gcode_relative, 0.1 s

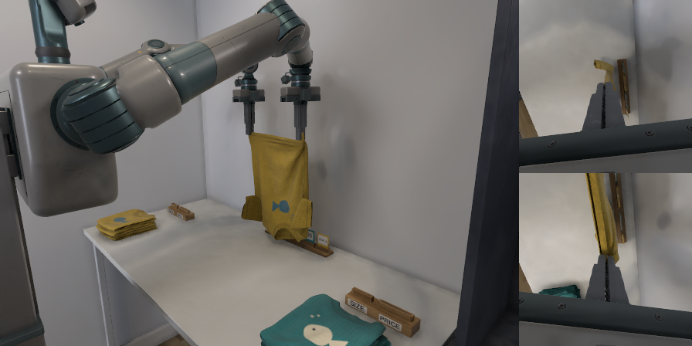R 751 -94 447, 0 0 -100, 95 -31 0, 3. L 749 175 446, 0 1 -100, 100 0 0, 2. Base. Camera -114 -859 582, 64 73 -22, 75 -66 -2

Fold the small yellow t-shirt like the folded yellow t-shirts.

T1 G91 G1 X-3.5 Y0.4 Z-5.6 A0.0 B0.0 C0.0 S0.6
T2 G91 G1 X-3.7 Y-0.4 Z-6.7 A0.0 B0.0 C0.0 S3.0
